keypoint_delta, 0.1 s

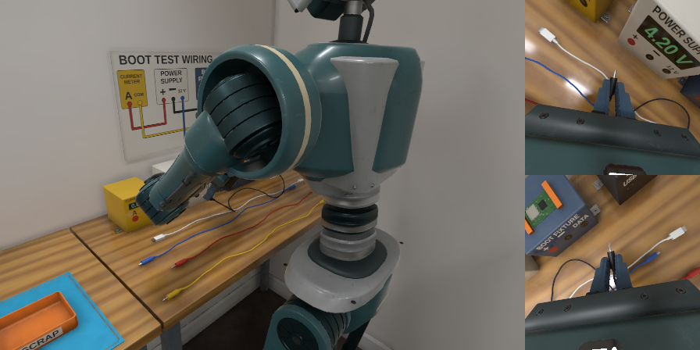R 69 433 1129, -25 86 45, 91 4 41, 11. L -150 443 883, -48 84 24, 31 -9 95, 10. Base. Camera 1359, 1 39 92, 100 -4 0

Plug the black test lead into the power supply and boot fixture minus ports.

R467533497492500488468498488 L497525522512501506509497529 B500500500
